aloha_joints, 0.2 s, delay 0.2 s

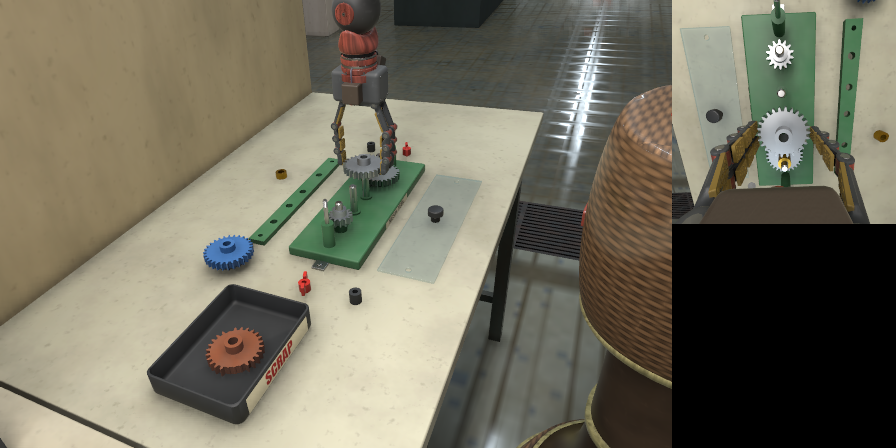R joints -4 30 31 88 0 29 -97, 609 42 106, 0 0 -100, 98 18 0, 81. Torso joints 351. Base. Camera 83 808 571, 52 -65 -55, -81 -58 -8
[-0.071, 0.530, 0.548, 1.539, 0.005, 0.515, -1.689, 0.62, 0.351, 0.000, 0.000, 0.000]

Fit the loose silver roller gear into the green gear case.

[-0.072, 0.558, 0.558, 1.524, 0.006, 0.492, -1.688, 0.55, 0.351, 0.000, 0.000, 0.000]
